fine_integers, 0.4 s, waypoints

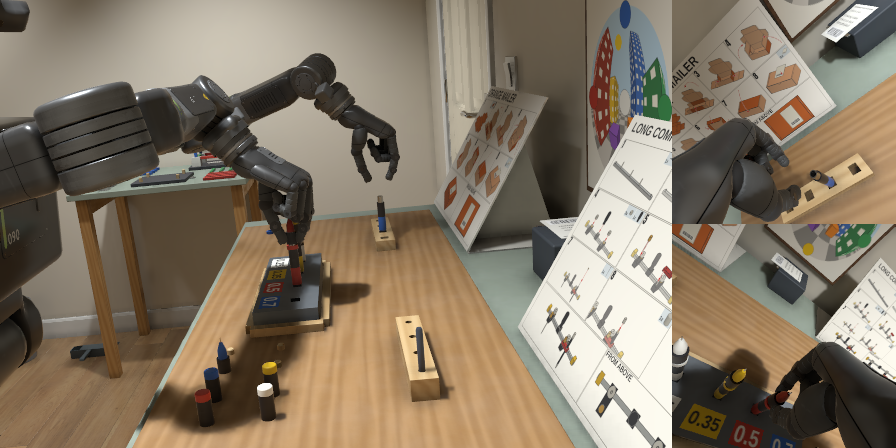R 494 -26 121, 0 1 -100, 99 -12 0, 3, tips 14 33 124, 17 58 125, 6 44 64, -10 41 57, -22 41 52. L 644 294 140, 0 0 -100, -100 0 0, 13, tips 15 -27 124, 15 -67 125, 7 -43 74, -10 -40 66, -21 -39 59. Base. Camera 581 -996 371, -2 97 -24, 100 0 -10
49396,-2603,12096,-23497,-20783,-43,274,1391,3306,12436,1692,5754,12528,630,4407,6378,-977,4078,5702,-2179,4126,5150,64398,29373,14040,-22167,22230,7,1332,1523,-2692,12411,1509,-6709,12537,664,-4340,7371,-950,-3975,6613,-2092,-3942,5922,0,0,0

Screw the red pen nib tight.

49355,-2529,12074,-30271,-8311,64,0,1717,4535,12104,1819,4689,12141,629,4480,6256,-1023,4317,5566,-2168,4196,5092,64423,29439,14007,-22169,22233,2,1323,1498,-2733,12415,1475,-6617,12528,657,-4353,7362,-959,-3991,6447,-2118,-3985,5895,0,12,2
